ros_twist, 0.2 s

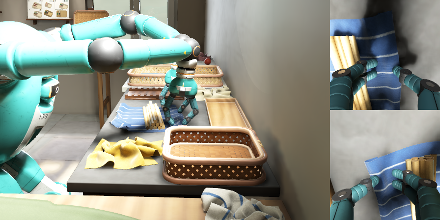R 605 -98 19, -12 0 -99, -99 1 12, 23, tips 0 -19 144, 12 21 146, -12 20 146. L 586 49 19, -11 -1 -99, 99 -2 -11, 28, tips 0 23 144, 12 -22 146, -12 -22 146. Base. Camera 609 -1269 391, -4 96 -27, 100 4 0

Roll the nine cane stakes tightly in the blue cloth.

right_twist: {linear: {x: 0.011, y: -0.002, z: -0.003}, angular: {x: 0.00, y: 0.04, z: 0.00}}
right_gripper: {position: 0.022}
right_thumb: {thumb_x: 0.000, thumb_y: 0.017, thumb_z: -0.005}
right_index: {index_x: 0.000, index_y: -0.011, index_z: -0.004}
right_middle: {middle_x: 0.000, middle_y: -0.016, middle_z: -0.004}
left_twist: {linear: {x: 0.011, y: -0.003, z: -0.002}, angular: {x: -0.01, y: 0.03, z: 0.00}}
left_gripper: {position: 0.025}
left_thumb: {thumb_x: 0.000, thumb_y: -0.010, thumb_z: 0.003}
left_index: {index_x: 0.000, index_y: 0.008, index_z: 0.006}
left_middle: {middle_x: 0.000, middle_y: 0.008, middle_z: 0.006}
cmd_vel: {linear: {x: 0.000, y: 0.000}, angular: {z: 0.00}}
